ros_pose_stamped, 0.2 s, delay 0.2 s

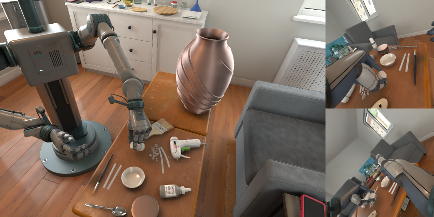R 679 -32 128, 41 91 -1, 91 -41 1, 0, tips 64 96 79, 24 89 109, 5 93 116, -13 87 111, -33 76 96. L 751 103 66, 14 -29 -95, -97 15 -19, 6, tips 16 -26 122, 16 -62 122, 7 -32 71, -8 -28 66, -17 -31 57. Camera 1169 -124 661, -57 49 -65, 62 78 5
right_pose: {position: {x: 0.6785, y: -0.0324, z: 0.1282}, orientation: {x: -0.594, y: -0.388, z: -0.593, w: 0.382}}
right_gripper: {position: 0.0000}
right_thumb: {thumb_x: 0.0643, thumb_y: 0.0960, thumb_z: 0.0794}
right_index: {index_x: 0.0237, index_y: 0.0888, index_z: 0.1095}
right_middle: {middle_x: 0.0046, middle_y: 0.0929, middle_z: 0.1157}
right_ring: {ring_x: -0.0133, ring_y: 0.0871, ring_z: 0.1112}
right_little: {little_x: -0.0331, little_y: 0.0765, little_z: 0.0959}
left_pose: {position: {x: 0.7507, y: 0.1034, z: 0.0656}, orientation: {x: 0.632, y: -0.757, z: 0.160, w: 0.038}}
left_gripper: {position: 0.0057}
left_thumb: {thumb_x: 0.0155, thumb_y: -0.0263, thumb_z: 0.1221}
left_index: {index_x: 0.0158, index_y: -0.0620, index_z: 0.1222}
left_middle: {middle_x: 0.0068, middle_y: -0.0321, middle_z: 0.0713}
left_ring: {ring_x: -0.0079, ring_y: -0.0282, ring_z: 0.0658}
left_little: {little_x: -0.0168, little_y: -0.0305, little_z: 0.0570}

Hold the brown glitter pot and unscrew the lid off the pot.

right_pose: {position: {x: 0.6786, y: -0.0324, z: 0.1281}, orientation: {x: -0.594, y: -0.388, z: -0.593, w: 0.382}}
right_thumb: {thumb_x: 0.0636, thumb_y: 0.0966, thumb_z: 0.0787}
right_index: {index_x: 0.0238, index_y: 0.0896, index_z: 0.1100}
right_middle: {middle_x: 0.0046, middle_y: 0.0930, middle_z: 0.1156}
right_ring: {ring_x: -0.0135, ring_y: 0.0876, ring_z: 0.1110}
right_little: {little_x: -0.0330, little_y: 0.0772, little_z: 0.0964}
left_pose: {position: {x: 0.7498, y: 0.0954, z: 0.0662}, orientation: {x: 0.643, y: -0.682, z: 0.294, w: 0.188}}
left_gripper: {position: 0.0000}
left_thumb: {thumb_x: 0.0180, thumb_y: -0.0494, thumb_z: 0.1130}
left_index: {index_x: 0.0194, index_y: -0.0412, index_z: 0.1152}
left_middle: {middle_x: 0.0068, middle_y: -0.0331, middle_z: 0.0714}
left_ring: {ring_x: -0.0079, ring_y: -0.0292, ring_z: 0.0639}
left_little: {little_x: -0.0167, little_y: -0.0313, little_z: 0.0582}
